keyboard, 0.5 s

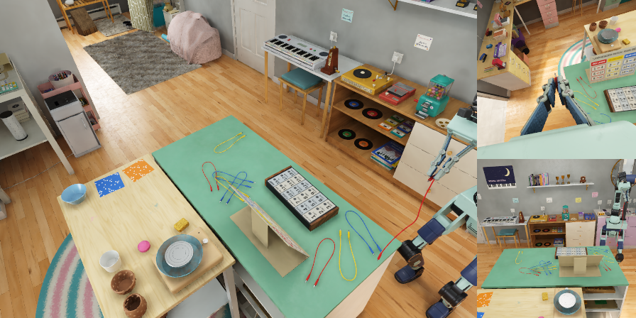R 544 687 636, -56 71 -43, -61 0 79, 8. Base. Camera 1342, -4 68 73, 100 6 0

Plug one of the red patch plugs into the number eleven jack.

> x7 B 3 -17 0.2
